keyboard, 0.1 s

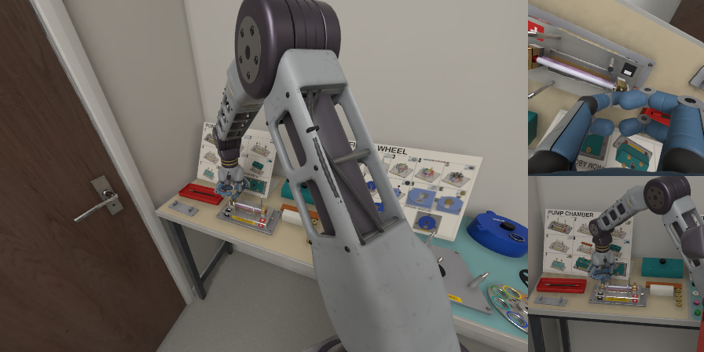R -122 460 559, 0 100 1, -100 0 -4, 0, tips 0 4 145, 18 11 108, -18 11 108, -18 -11 108. Base. Head -18 33. Camera 542, 0 54 84, 100 0 0

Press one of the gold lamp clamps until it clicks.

> d1 f2 thumb 0 -1 0
